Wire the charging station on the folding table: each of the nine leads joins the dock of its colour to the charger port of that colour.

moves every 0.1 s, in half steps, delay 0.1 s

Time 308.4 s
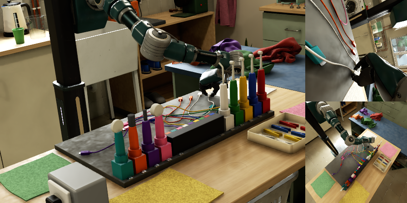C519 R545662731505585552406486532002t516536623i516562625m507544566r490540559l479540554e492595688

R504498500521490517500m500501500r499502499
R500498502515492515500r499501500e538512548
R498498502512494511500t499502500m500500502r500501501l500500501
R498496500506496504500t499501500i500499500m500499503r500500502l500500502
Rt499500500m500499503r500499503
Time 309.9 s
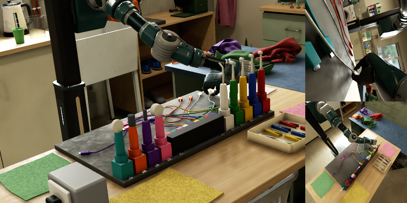C519 R546662731490575565407470521000t515537624i516560625m507544564r490542558l478541552e501600700

hold
R494498502
Rt501508498m500501499r499501499
hold
hold
R492474502496502494500e488476465
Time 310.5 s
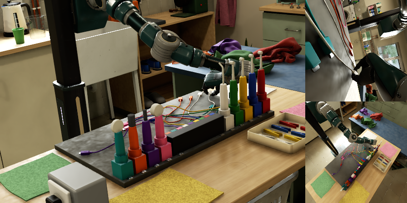C519 R545662731491575565407470522001t515536624i516560625m507546563r490543556l478542551e501600700

R486452505493506488500e471450433
R480440505489508481500t501510497i501491497e464426418
R478446507487510481500t502512496i502489496
R480452507487514481500t502515495i503486495e463428438
R482462501489518483500t502516494i503484494e452456450
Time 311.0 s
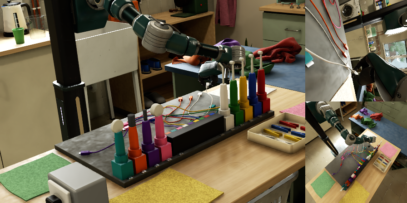C519 R543652732503581558406483529001t515537624i516560625m507546563r489543556l478542551e494587685

R482468491491522486500t502518493i503482493e440482457
R483476481493528488500t502519492i502481492
R483482471494536492500t501513495i501487495
R484490463496540496500t501507498i501492498r500500499l500500499e417532478
R484496459496542498500e416544488
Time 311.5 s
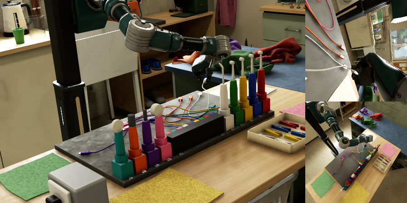C519 R540646728525584548415495552000t515537624i516560625m507546563r489543556l478542551e479582674

R486500459498542498500e422542495
R488502459498542498500e424544503
R488502459498542500500e428542507
R486502461498542500500
R486502461498542500500
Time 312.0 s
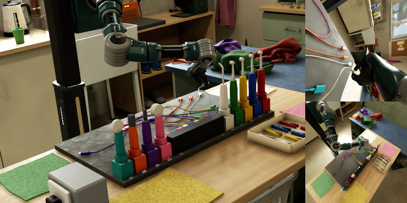C519 R538646716541584535439497579001t515537624i516560625m507546563r490543555l478542550e458593673

R488502461498540500500e439528513
R490502462498542500500e443536522
R490502464498542500500
R490502462498542498500
R490502462498540500500e451526522
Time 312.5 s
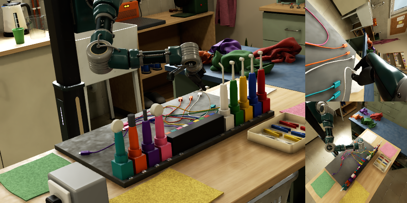C519 R535647706550585517471498596001t515537624i516560625m507546563r490543555l478542550e442599677

R490502462498542500500e455532528
R492502464498542500500e459526526
R492500464498542500500
R492502464498542500500
R494502462498542500500
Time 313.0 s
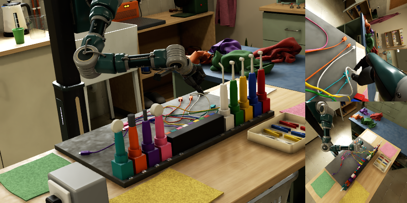C519 R533647695552585497507499600001t515537624i516560625m507546563r490543555l478542550e430605682

R494502462498542500500
R494500462498540500500
R492502464498540502500
R494502464498542502500
R496500462498542500500
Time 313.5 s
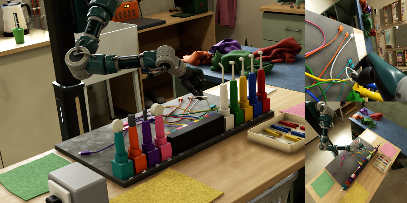C519 R531648684547586478541501591001t515537624i516560625m507546563r490543555l478542550e422606686

R496502462498542500500
R496502462498542500500
R498506462498540502500
R500514460498538502500
R506524464500528502500
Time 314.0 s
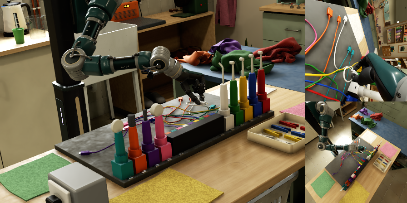C519 R530649673535586462571502571001t515537624i516560625m507546563r490543555l478542550e418608689

R511534472500516500500
R513528483498506500500
R506516494
hold
hold
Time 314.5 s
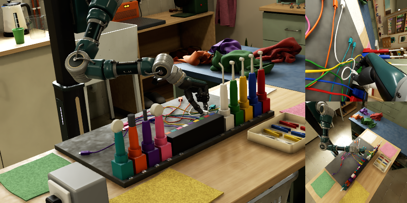C519 R531655667531586458578503563001t515537624i516560625m507546563r490543555l478542550e420611691

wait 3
R502500502
R504500504
R504500504
hold
hold
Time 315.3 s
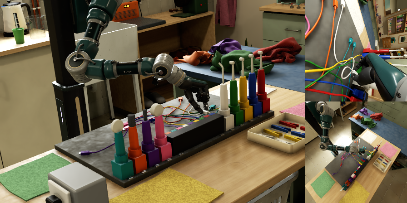C519 R532655667531586458578503563001t515537624i516560625m507546563r490543555l478542550e421611691

R517502487500500502500
R531504471500502504500t501509497i502490497
R538504466
R529502471
R517498485500500502500
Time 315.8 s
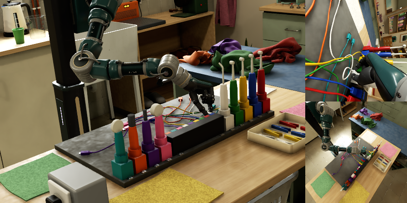C519 R536656662529586458578504562001t515537624i516560625m507546563r490543555l478542550e427610688

hold
hold
hold
hold
R502500500
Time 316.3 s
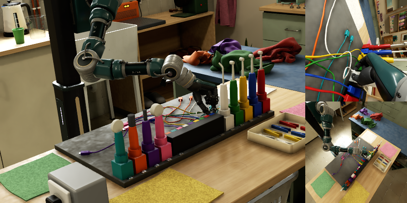C519 R538656660528586458578505562001t515537624i516560625m507546563r490543555l478542550e429610686

R504500496
R506500496
R506500496
R502498498
R500496498
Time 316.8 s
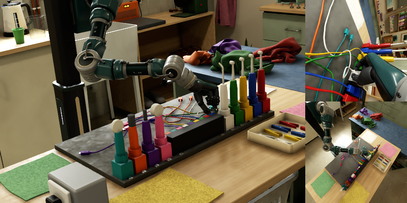C519 R539656659528586458578505562000t515537624i516560625m507546563r490543555l478542550e430610686

R502498500
R506500502
R504502502
R500500498t501511496i501490496
R500500496t501514495i501488495
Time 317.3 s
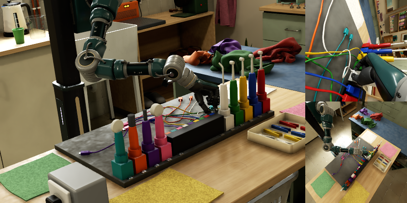C519 R540656659528586458578505562000t516537624i516559625m507546563r490543555l478542550e431609686

R504498496t501516494i502485494
Rt502518494i503483494
R504498496t501520492i503481492
R504500494t501521492i503479492
hold
